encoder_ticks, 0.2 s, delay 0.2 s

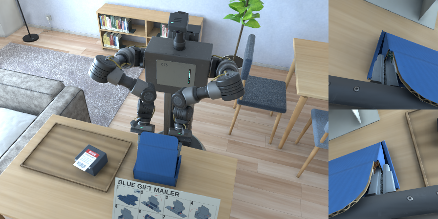R joints 115 8 -116 122 -71 -22 28, 533 -93 145, 56 1 -83, -9 -99 -7, 2. L joints 116 7 -117 122 -70 -21 30, 531 93 145, 56 1 -83, 10 -99 6, 2. Torso joints 652. Base. Camera 1356 199 1227, -71 -15 -69, -22 98 1
3356,2144,731,3432,1243,1800,2365,2,3369,2132,715,3436,1251,1805,2385,2,652,0,0,2048

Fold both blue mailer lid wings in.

3369,2024,609,3521,1211,1626,2545,0,3382,2006,595,3523,1220,1633,2570,0,650,0,0,2048
